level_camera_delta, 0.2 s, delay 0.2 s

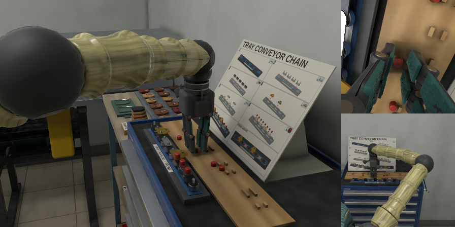R 64 404 853, 0 100 1, 96 0 29, 20. Camera 1400, 0 35 94, 100 1 0

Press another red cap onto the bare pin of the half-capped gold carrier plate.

R500508500
